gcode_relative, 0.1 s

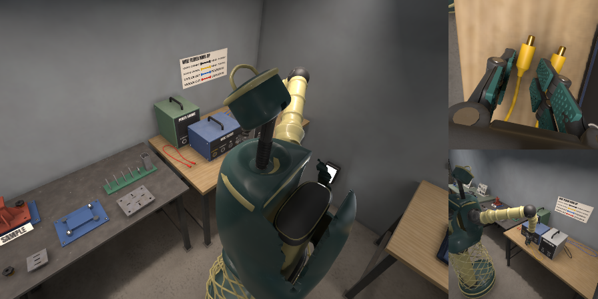R 539 -535 31, 5 16 -99, 96 -29 0, 32. Base. Camera -215 487 1124, 51 -57 -64, -74 -68 1

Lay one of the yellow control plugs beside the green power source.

G91 G1 X-0.2 Y-0.5 Z-1.5 A0.0 B0.0 C0.0 S32.7
